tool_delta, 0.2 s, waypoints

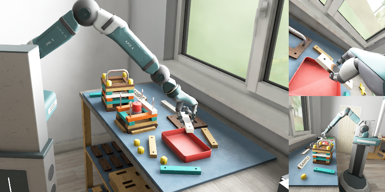R 195 572 1134, 5 100 -3, 100 -5 5, 12, tips 15 27 124, 15 65 125, 7 44 63. Base. Camera 714, 1 38 92, 100 -3 0

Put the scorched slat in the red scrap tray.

R500500501500500500488t502516495i502486496m500500500 B500500500
